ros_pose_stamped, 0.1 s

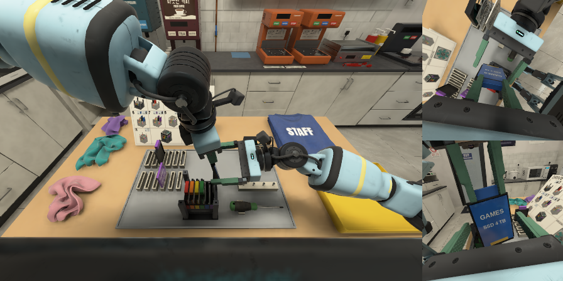R 368 -11 228, 2 98 -18, 99 1 17, 100. L 361 3 292, 18 -16 -97, -95 -27 -13, 39. Base. Head 0 46. Camera 116 0 587, 69 0 -72, 0 -100 0
right_pose: {position: {x: 0.3680, y: -0.0108, z: 0.2280}, orientation: {x: -0.499, y: -0.583, z: -0.494, w: 0.409}}
right_gripper: {position: 0.1000}
left_pose: {position: {x: 0.3614, y: 0.0029, z: 0.2915}, orientation: {x: 0.788, y: -0.603, z: 0.119, w: 0.010}}
left_gripper: {position: 0.0389}
base: {forward: 0.0000, left: 0.0000, turn_left: 0.000}
head: {pan: 0.002, tilt: 0.803}

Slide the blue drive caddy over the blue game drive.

right_pose: {position: {x: 0.3660, y: -0.0080, z: 0.2273}, orientation: {x: -0.498, y: -0.583, z: -0.494, w: 0.410}}
left_pose: {position: {x: 0.3613, y: 0.0029, z: 0.2923}, orientation: {x: 0.890, y: -0.441, z: 0.115, w: 0.032}}
left_gripper: {position: 0.0300}
head: {pan: 0.004, tilt: 0.803}
